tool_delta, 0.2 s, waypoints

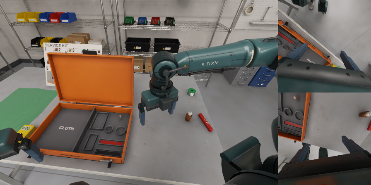R 67 370 305, 1 100 0, 91 -1 41, 110. L -334 367 130, 0 100 1, -92 1 -40, 110. Base. Head -24 40. Camera 562, 0 64 77, 100 0 0

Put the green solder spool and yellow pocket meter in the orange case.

R506510503499502503500 L500500500 B500500500
